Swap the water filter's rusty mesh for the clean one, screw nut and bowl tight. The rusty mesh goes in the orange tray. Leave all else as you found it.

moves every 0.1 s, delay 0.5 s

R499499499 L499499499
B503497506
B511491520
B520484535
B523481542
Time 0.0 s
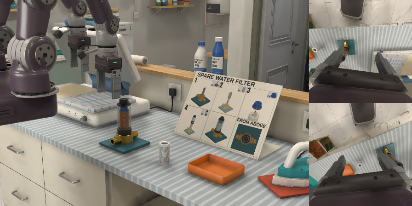C516 R461590593499600500444500583094e437475562 L427580659500600500445500584094e388472632

B520484536
B511491519
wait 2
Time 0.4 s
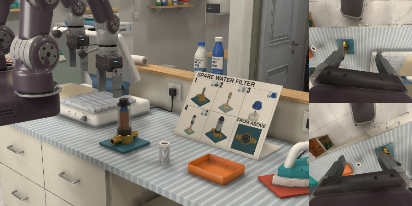C516 R462590596500600500441500581094e440475563 L425580660501600500442500581094e389472632

hold
hold
hold
hold
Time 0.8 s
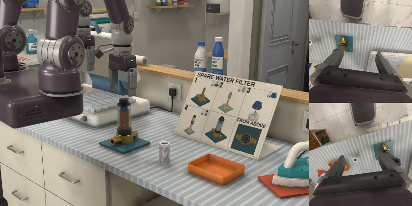C516 R472591602498600500434499575094e450475568 L430581663499600500435499576094e393472632

hold
hold
hold
R507502500500521499495 L509505497500520500495
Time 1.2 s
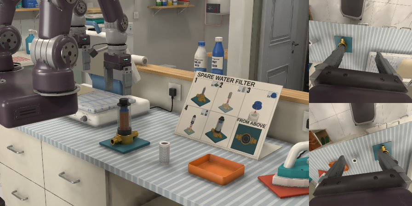C516 R468590602500600500434500575094e450475568 L426580663501600500435500576094e393472631

R519506501500541499489 L523513496500540500491
R524508502500549500500 L530516496500548500500
R524508502501550500495 L531516496500549500495
R522507501501550499500 L529516495500550499500
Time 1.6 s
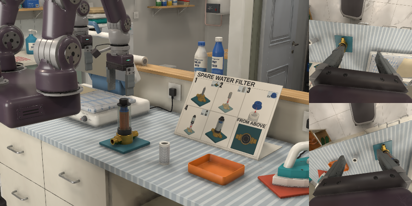C516 R470590602499600500434500575094e450475568 L428580663500600500435500576094e393472632

R520506500500549499494 L527515494499550499495
R519506501500549499500 L526514494500549499500
R520506502501549499495 L527515495500549499496
R522507501501549499500 L528515495500549499500
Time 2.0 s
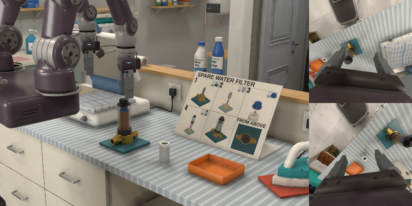C516 R479594603499600500496500600078e456478571 L439587662499600500495500600080e403477635

R522507501500550499494 L528515495500549499495
R521507501500550500500 L528516495500550499500
R521506502501549499495 L527515495500549499496
R520506502501548499500 L525514495500546499500
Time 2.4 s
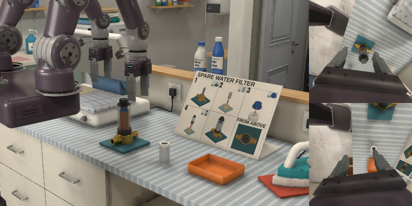C516 R487596604500600500558500582067e460481573 L449592660500600500557500582071e410482636

R518505501500543499500 L522512496500540498500
R510503500500526499500 L513507498500524498500
R502500500500509499500 L504501499500508499500
hold
